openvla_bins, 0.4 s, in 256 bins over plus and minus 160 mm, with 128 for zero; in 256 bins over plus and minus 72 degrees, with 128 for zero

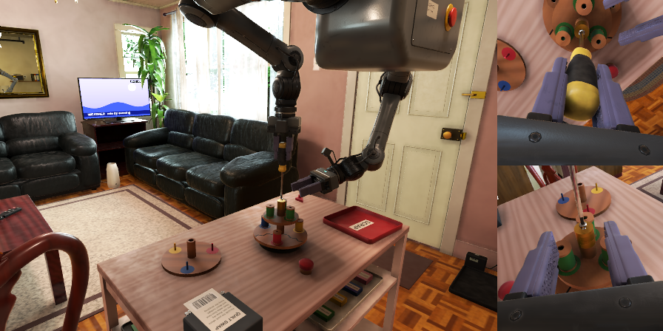R 167 79 1011, -92 32 -23, -32 -25 91, 47. L 108 -32 963, -2 97 26, 94 11 -33, 27. Base. Camera 1330, 1 -96 -27

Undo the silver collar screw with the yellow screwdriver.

128 128 128 128 128 128 127 128 128 127 129 43 104 49 128 128 128
